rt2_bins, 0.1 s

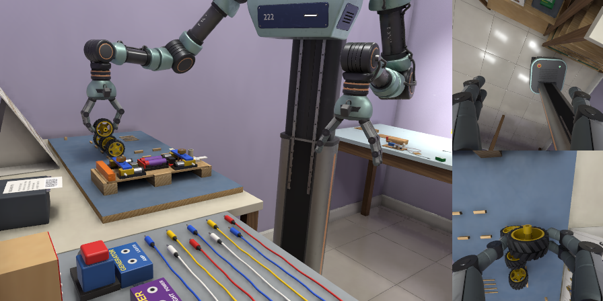R 459 -471 137, 0 0 -100, 94 -34 0, 58, tips 0 -37 145, 12 38 146, -12 38 146. L 257 253 147, 0 0 -100, 0 -100 0, 126, tips 0 75 145, 12 -74 147, -12 -74 147. Base. Camera 1135 504 379, -78 -56 -27, -59 81 4

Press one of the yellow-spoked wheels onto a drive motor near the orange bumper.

0 137 145 128 128 128 128 168 128 128 128 128 128 128 128 128 128 128 128 128 128 128 128 0 128 128 128 128 128 128 128 128 128 128 128 128
